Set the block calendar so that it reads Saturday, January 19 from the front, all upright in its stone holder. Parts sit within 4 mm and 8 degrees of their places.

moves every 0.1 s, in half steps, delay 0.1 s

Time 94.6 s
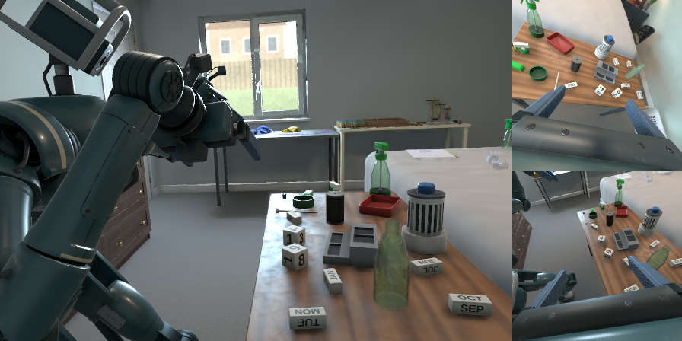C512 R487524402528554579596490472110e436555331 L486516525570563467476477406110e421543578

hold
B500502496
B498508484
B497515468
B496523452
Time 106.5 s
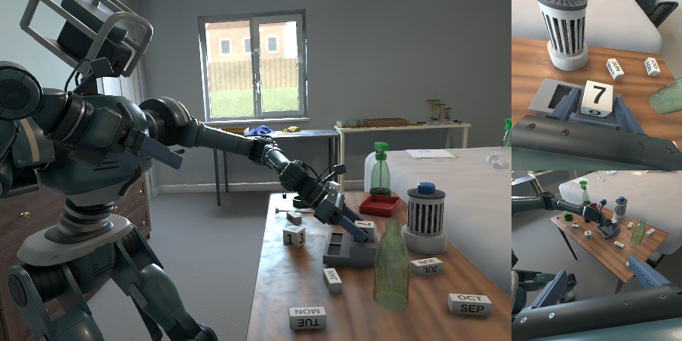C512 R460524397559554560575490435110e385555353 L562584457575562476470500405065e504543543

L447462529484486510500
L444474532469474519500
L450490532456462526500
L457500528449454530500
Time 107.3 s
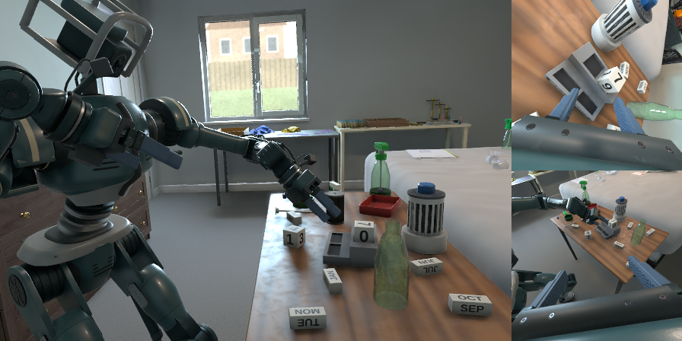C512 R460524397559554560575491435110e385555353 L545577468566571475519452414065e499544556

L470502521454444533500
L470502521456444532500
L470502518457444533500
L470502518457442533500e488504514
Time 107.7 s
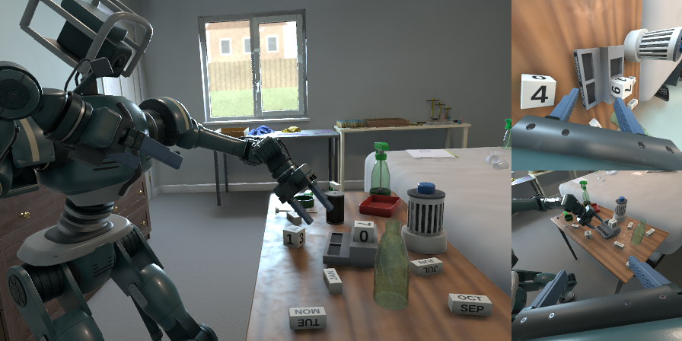C512 R460524397559554560575490435110e385555353 L538578472557578475565438455065e496547559

L471502519460440533500e490502515
L470502521463440533500
L469502519463440533500
L469502519464438535500
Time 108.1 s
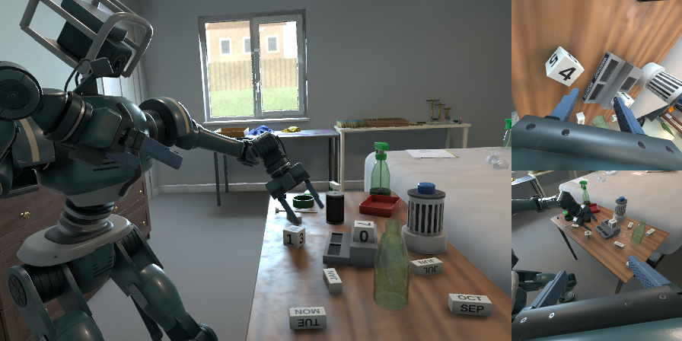C512 R460524397559554560575490435110e385555353 L531578476548584474587451505065e493548563

L469502519467436535500
L467504521468436533500
L467504521470436532500
L469510519474440531500
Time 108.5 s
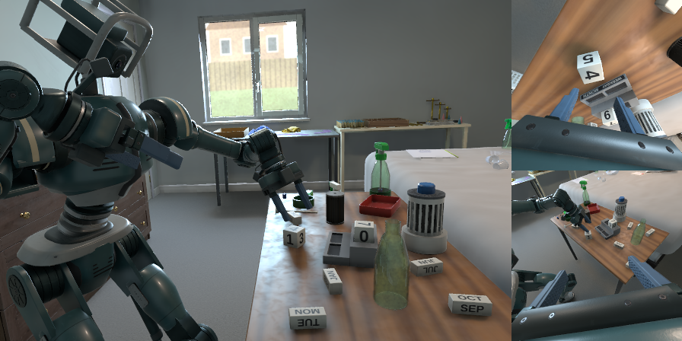C512 R460524397559554560575491435110e385555353 L525579480540588474584476548065e490550566

L473516518480448528500
L483524511487466518500
L493526504494484508500
L499518501
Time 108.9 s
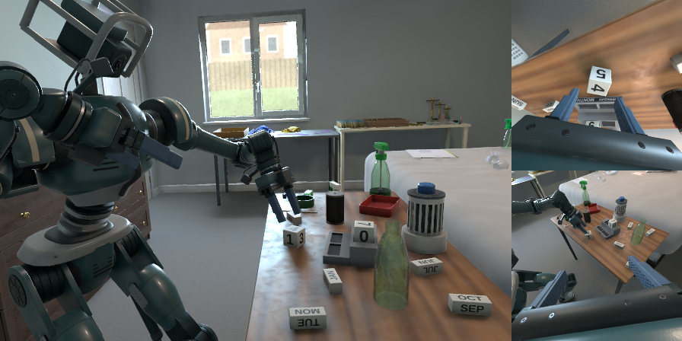C512 R460524397559554560575490435110e385555353 L520582484533591473563500578065e487551569

hold
L500500500500500500500
hold
L501504499
L506520497
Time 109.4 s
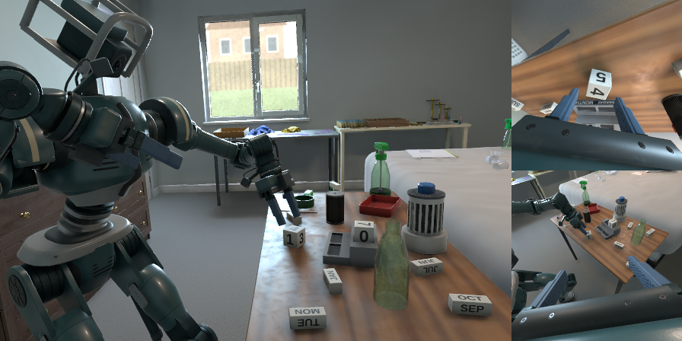C512 R460524397559554560575490435110e385555353 L520584484532591474562501579065e486551570

L510538496
L511548495
L511548492
L507540493
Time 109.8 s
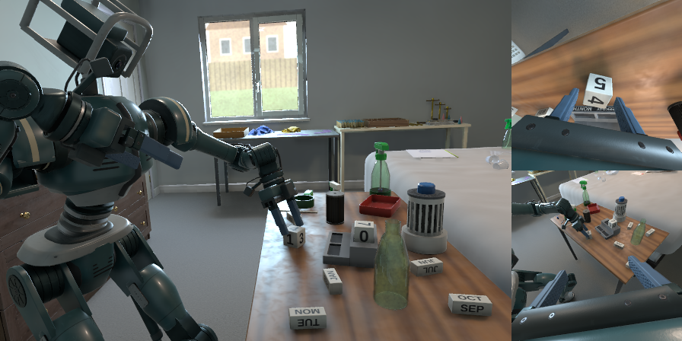C512 R460524397559554560575490435110e385555353 L522592483532591474562501579065e485554569

L506530494
hold
L503504500
L500500500
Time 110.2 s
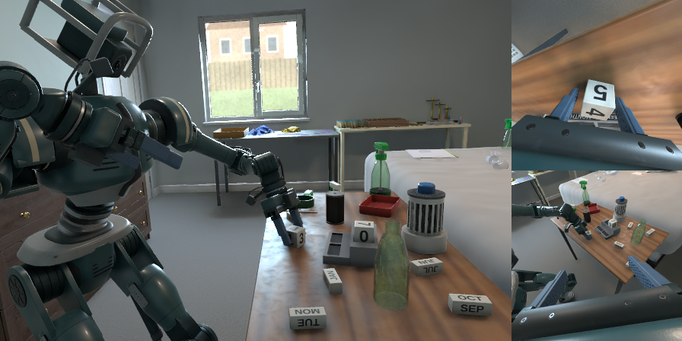C512 R460524397559554560575490435110e385555353 L523597482532591473562501579065e484557568

hold
L500500500500498500460
L500500500500498500460
L500500500500500500460
L500500500500500500460
L500500500500500500460
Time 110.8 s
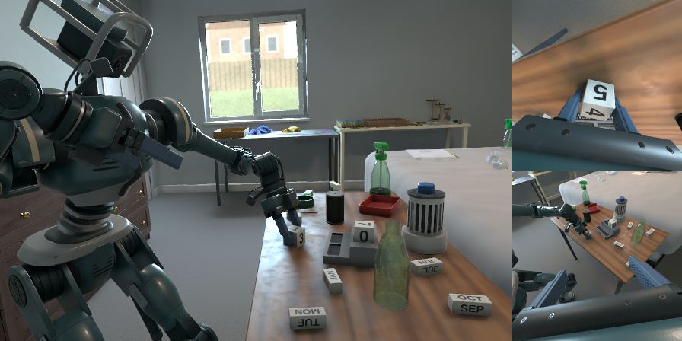C512 R460524397559554560575490435110e385555353 L523597482532591474561501579046e484557568

L500500500500500500490
L500498500500500500490
L501484501500500500490
L507468504500502500500
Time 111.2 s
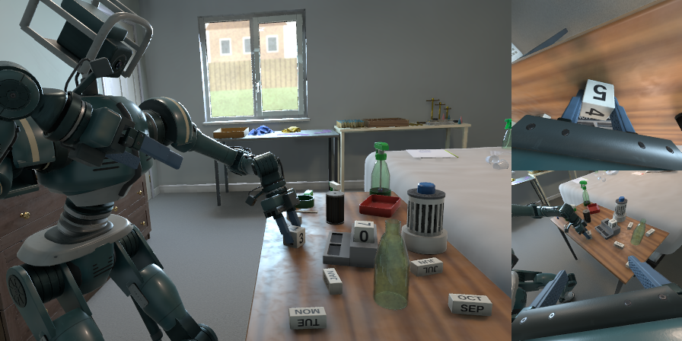C512 R460524397559554560575490435110e385555353 L523597482532591474561501579044e484557568

L528450515500508500500
L552440525501514499500
L572448528503528497500
L580464525504542496500
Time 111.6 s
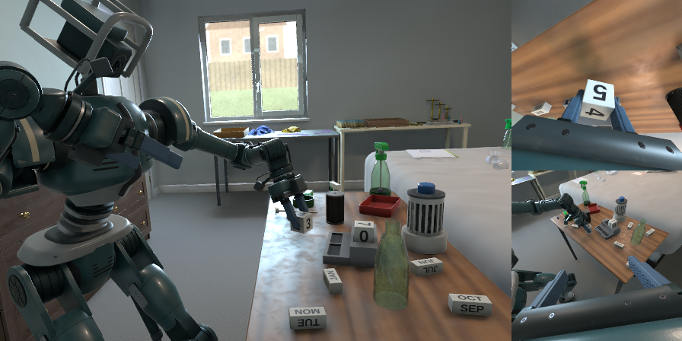C512 R460524397559554560575490435110e385555353 L530586485531591472567500574044e486552569

L579476515504554496500
L573480504504560496500
L564484491506562497500
L557484481504560499500
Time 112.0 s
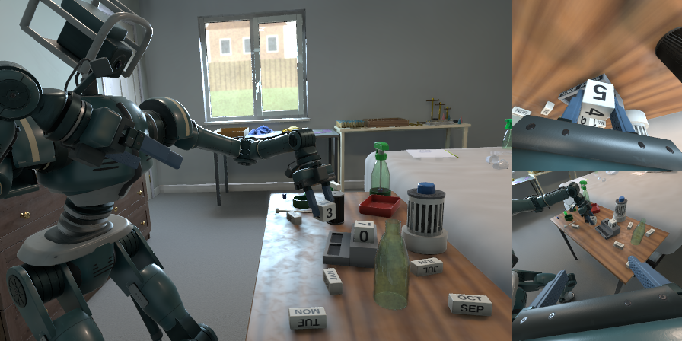C512 R460524397559554560575490435110e385555353 L544582488522591465588497548044e490548567

L550486474503558500500
L544486471501554501500
L540488467499548501500
L537490464497542503500
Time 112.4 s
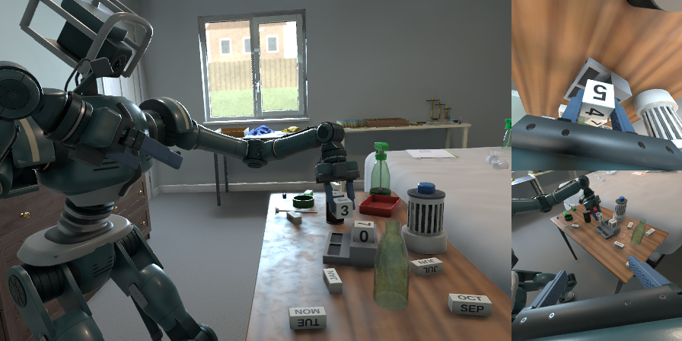C512 R460524397559554560575490435110e385555353 L556578482504592461600497504044e499548554

L533494462499536504500
L529496464499532504500
L523502466497526503500
L520510469496520501500
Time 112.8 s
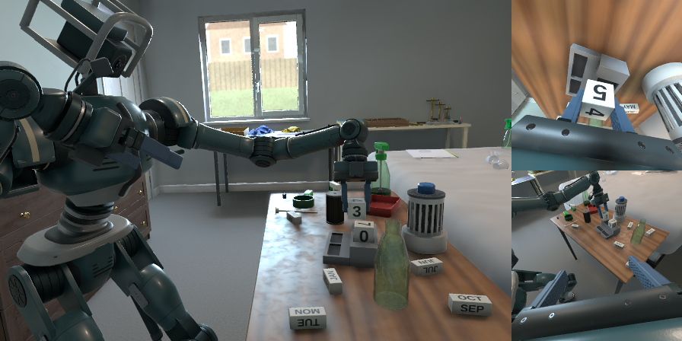C512 R460524397559554560575490435110e385555353 L563577474490591460598500478044e506544538

L513518479499512501500
L509520489
L504514496
hold
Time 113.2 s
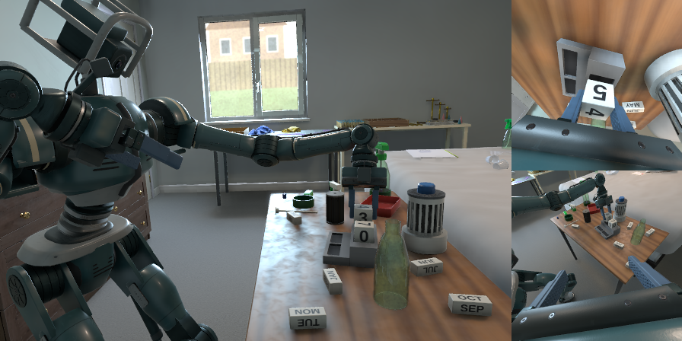C512 R460524397559554560575490435110e385555353 L566580471487590459596501471044e508542529

hold
hold
L500508497
L500514492501502499500
L500516492
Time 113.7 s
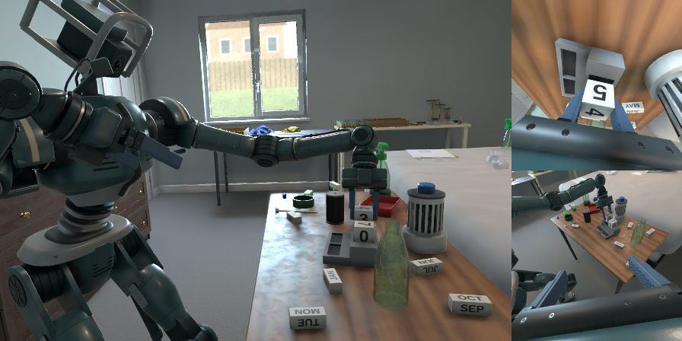C512 R460524397559554560575490435110e385555353 L566581470487590459596501471044e508542529

L500514497
L500514503
L500514500
L500510500
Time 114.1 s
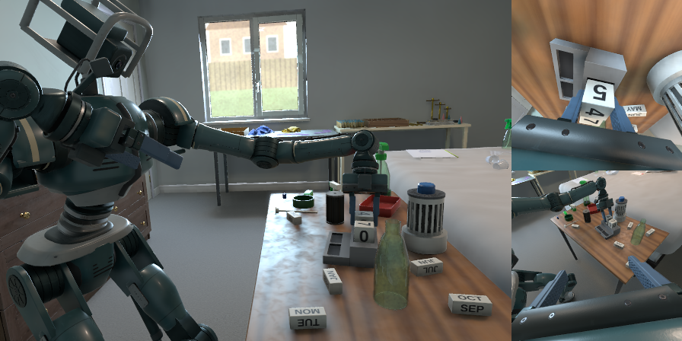C512 R460524397559554560575490435110e385555353 L566584469487591460595501470044e507543527

L500508500
hold
hold
L500502500500500500539
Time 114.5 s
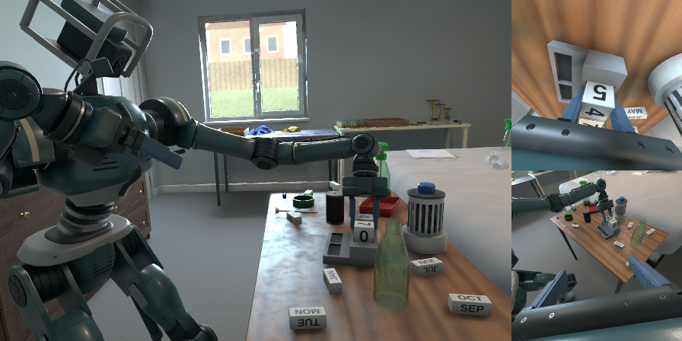C512 R460524397559554560575490435110e385555353 L566586469487591460595500470044e507544527

hold
hold
hold
hold
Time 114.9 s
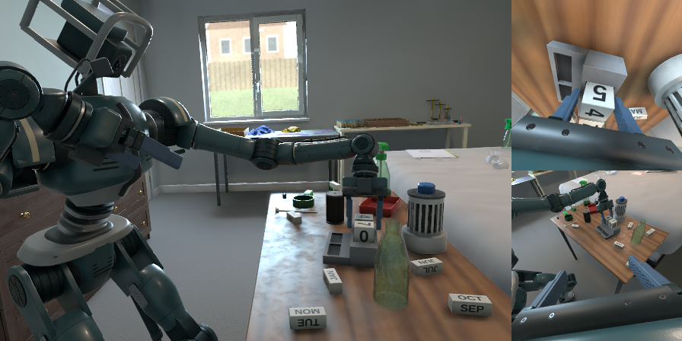C512 R460524397559554560575490435110e385555353 L566586469487591460595500470060e507544527

hold
hold
hold
L500496500
L499484501
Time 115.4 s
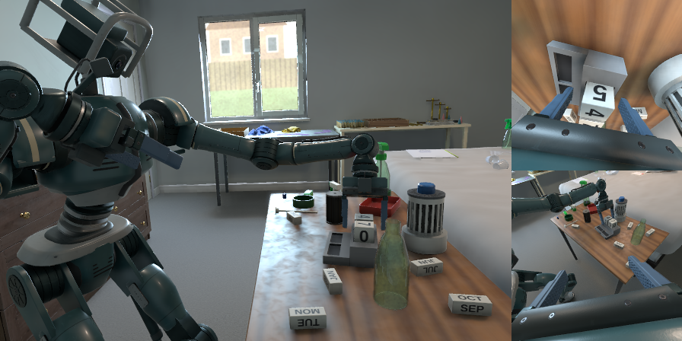C512 R460524397559554560575490435110e385555353 L566586469487591460595500470083e507544527

L499468501500498500500
L487452490501494499500
L474446476503486497500
L465456461503474494500
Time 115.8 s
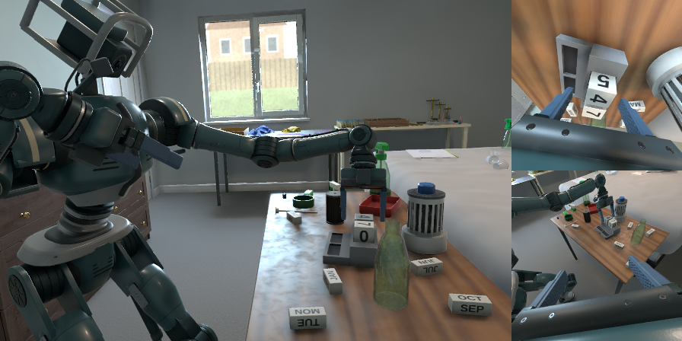C512 R460524397559554560575490435110e385555353 L564579468489591460596500473083e507542529

L464472454504460493500
L463484450504448493500e493514518
L460490447503440492500e494514508
L461494448502434493500
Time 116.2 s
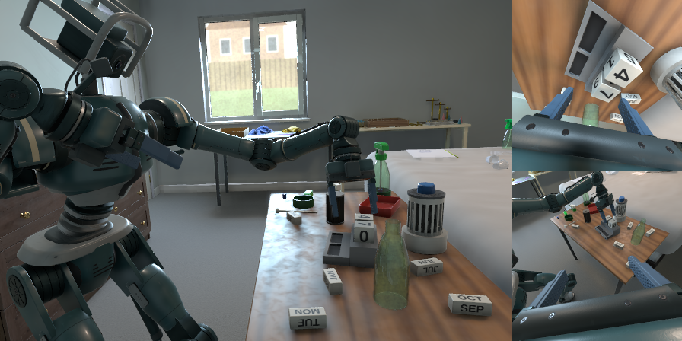C512 R460524397559554560575491435110e385555353 L556573458506593463600495503083e506545533

L461496448499430493500
L463500450496428493500
L463502453493428493500
L464504454492428494500
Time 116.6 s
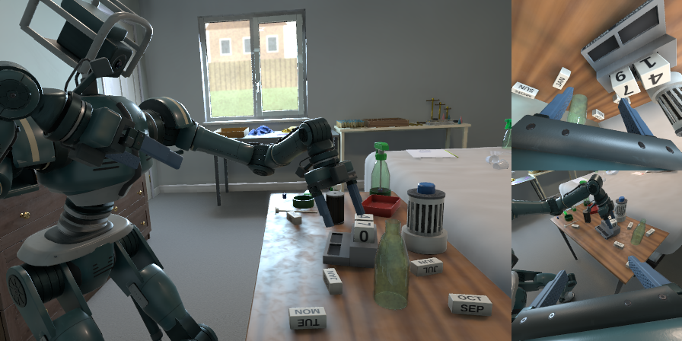C512 R460524397559554560575490435110e385555353 L548573448529591470585489551083e505549530

L463508453490428493500
L460510453490430493500
L460514453487430493500
L458518451487432493500
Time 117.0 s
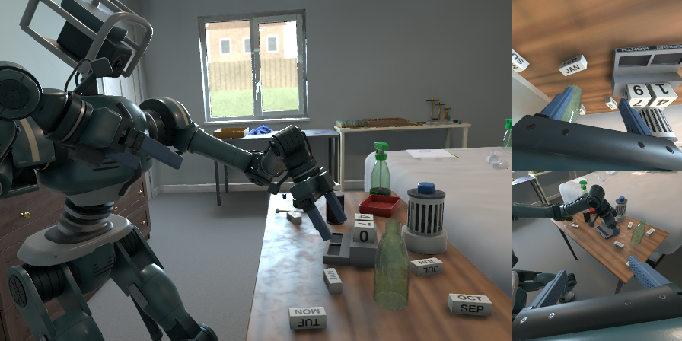C512 R460524397559554560575490435110e385555353 L540574438546587484549491587083e503554518

L456524451487434493500
L460530453487440493500
L467536457490450493500
L481538471493470496500
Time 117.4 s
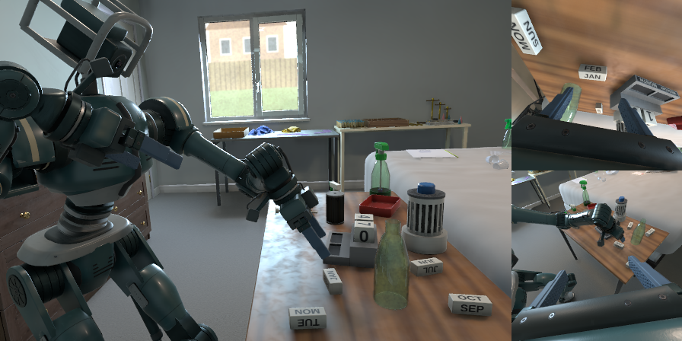C512 R460524397559554560575490435110e385555353 L532579428555584499505498600083e497559501

L493534484497486497500
L501520496
hold
L500500500
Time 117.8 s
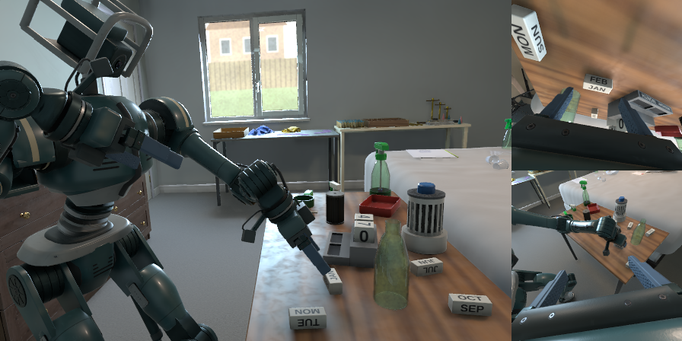C512 R460524397559554560575490435110e385555353 L530585425556583503495500600083e493561495

hold
L501502499
L507518502
L514536503499502501500
L518548505
L518548502e498508510
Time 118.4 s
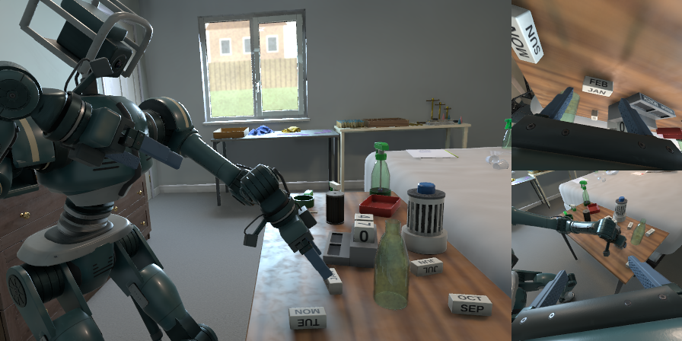C512 R460524397559554560575490435110e385555353 L531587425556583503496500600083e492563496

L514540500
L511528500
L506516500
hold
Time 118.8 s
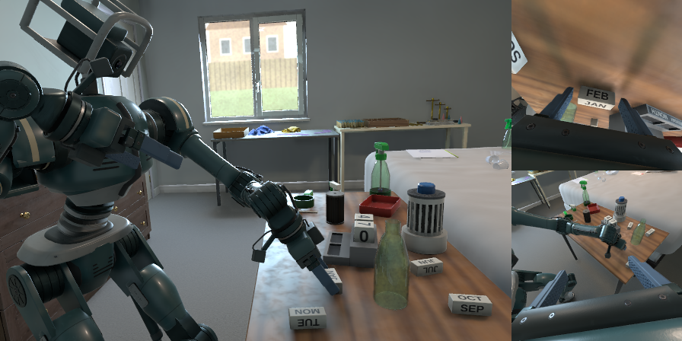C512 R460524397559554560575490435110e385555353 L535597425556583502496500600083e492564498

L500500500
hold
L500500500500500500460
L500500500500500500460
L500500500500500500460
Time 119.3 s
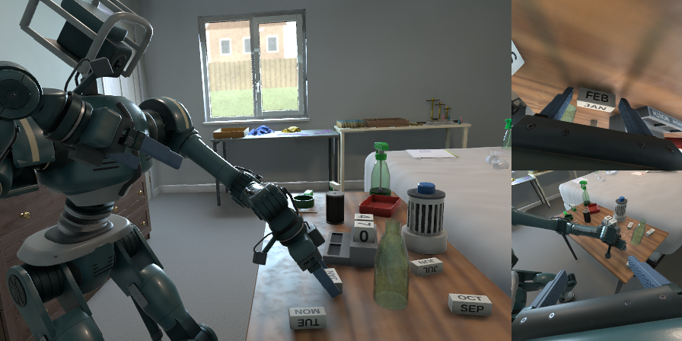C512 R460524397559554560575490435110e385555353 L535597426556583502496500600079e492564498

L500500500500500500460
L500500500500500500460
L500500500500500500490
L500498500500500500490
L501484501500500500490
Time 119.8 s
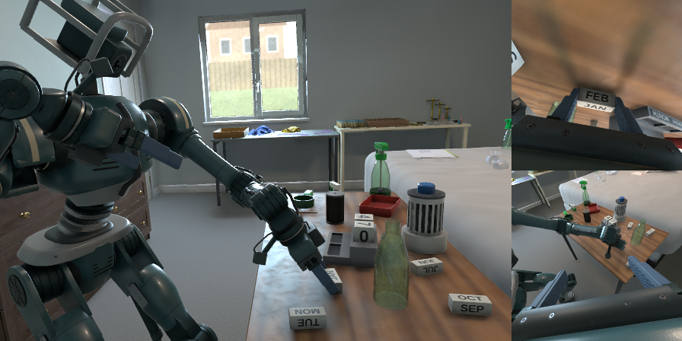C512 R460524397559554560575490435110e385555353 L535597426556583502496500600062e492564498

L501466504500502500500
L504450518507514499500
L508444531518530496500
L511456537530550493500
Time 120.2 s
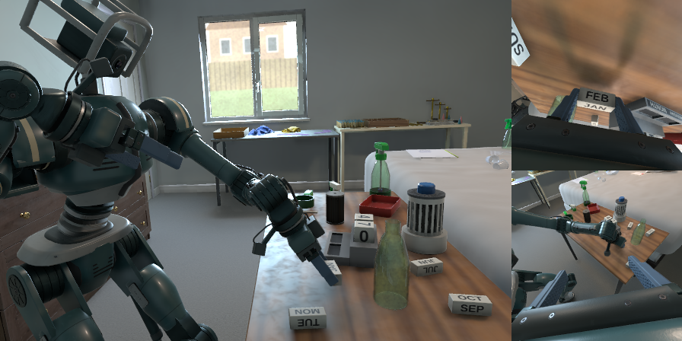C512 R460524397559554560575490435110e385555353 L535592427556583501500499600062e494563499

L511474534538562494500
L509486530543568492500e530470551
L507490527544570491500e529466550
L508492526545570487500
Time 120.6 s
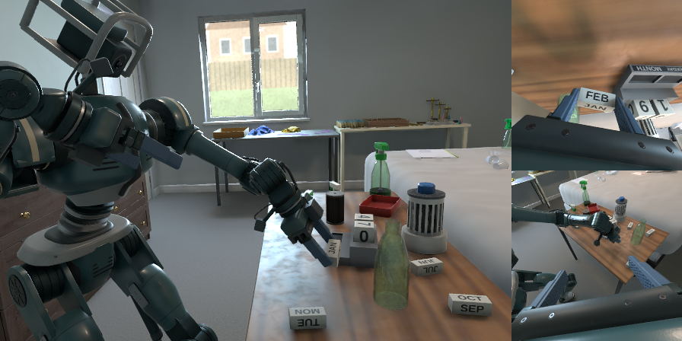C512 R460524397559554560575490435110e385555353 L537585434560580498539473588062e500557509

L508492523545568487500
L508492523548568487500
L508492523550566485500
L507492521550566485500
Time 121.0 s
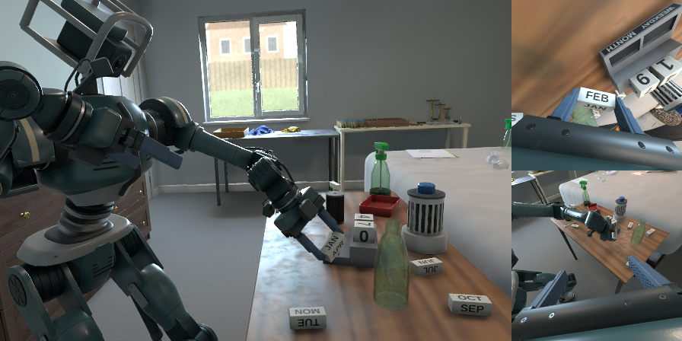C512 R460524397559554560575490435110e385555353 L539583439565576492570445546062e504551519

L507492521551564484500
L507492521551564481500e514458534
L507494521553562480500
L507492521554562481500
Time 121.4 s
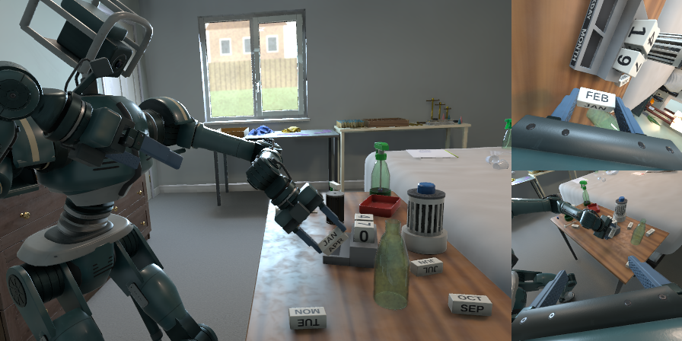C512 R460524397559554560575490435110e385555353 L540582444569571488570430488062e507543526

L507492521555560480500
L505492523554560478500
L507492524556558477500
L507492524557556475500
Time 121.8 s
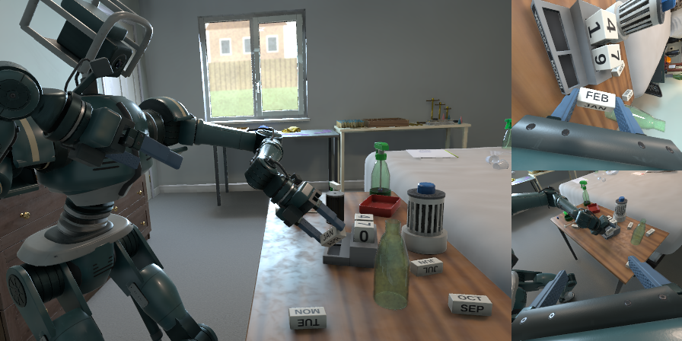C512 R460524397559554560575490435110e385555353 L541581449573566483542436435062e509536533

L507494524558556474500
L507496527558554474500
L508500528558552474500e498468527
L508516526553546477500e498474521
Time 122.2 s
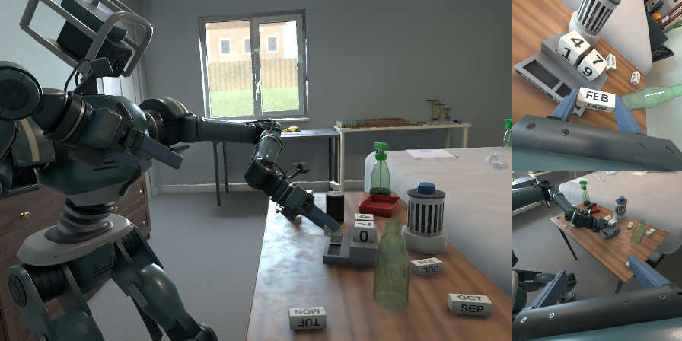C512 R460524397559554560575490435110e385555353 L543579454577560479500467406062e509529539

L507530524544538479500
L504538516526522486500
L501536507511510495500
L500522503
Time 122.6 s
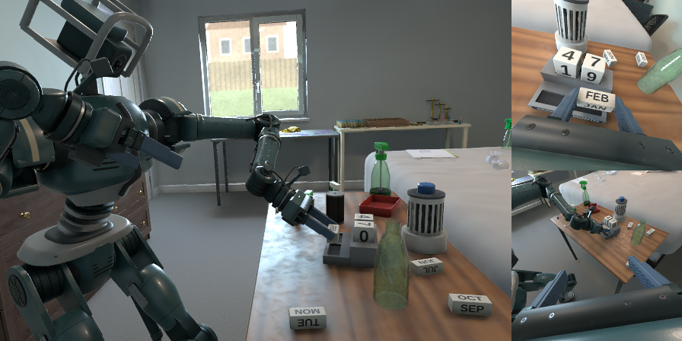C512 R460524397559554560575490435110e385555353 L544584459579556475471498404062e508527543

L500506500
L500500500
hold
L501502501
L504508504
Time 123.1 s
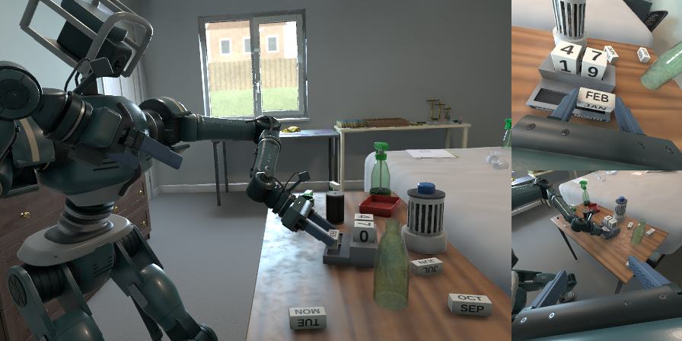C512 R460524397559554560575490435110e385555353 L544587459579556475470500405062e508528542

L506514509
L504516507
L503516503
L501514501
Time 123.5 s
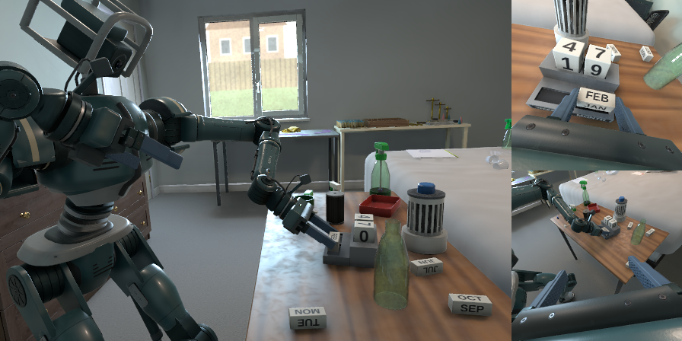C512 R460524397559554560575490435110e385555353 L545590460579556475470500405062e508529543

L500514500
L500512500
L499508499
hold
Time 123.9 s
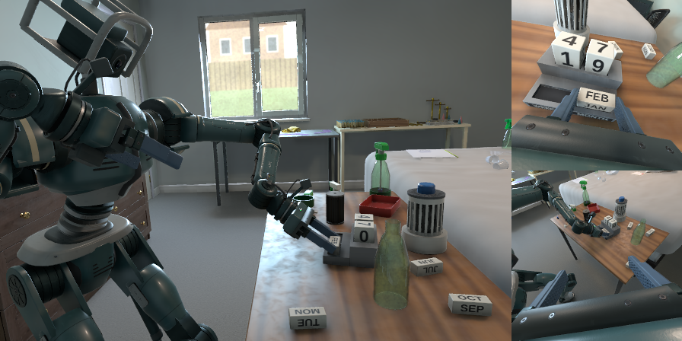C512 R460524397559554560575490435110e385555353 L545593460579556475470500405062e508530542

L500502500
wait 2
L500502500500500503519
hold
L500502500500500500500
